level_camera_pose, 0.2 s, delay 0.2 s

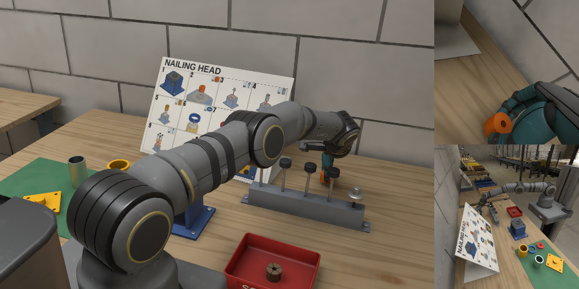R 295 571 903, 0 100 0, 28 0 96, 21, tips 13 22 104, 20 56 105, 5 55 105. Base. Camera 605, 0 47 88, 100 0 0
R574643476500600500528500596021t500500500i500500500m500500500 B500500500

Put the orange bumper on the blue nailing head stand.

R574623476500600500528500596007t502516495i499492498m500493497
